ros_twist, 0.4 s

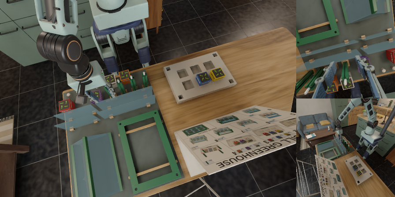R 472 -150 151, 0 0 -100, 0 -100 0, 59. Base. Camera 749 -22 673, -37 7 -93, 30 95 -4

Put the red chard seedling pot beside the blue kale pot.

twist: {linear: {x: -0.056, y: -0.227, z: 0.000}, angular: {x: 0.00, y: 0.00, z: 0.00}}
gripper: {position: 0.059}
cmd_vel: {linear: {x: 0.000, y: 0.000}, angular: {z: 0.000}}
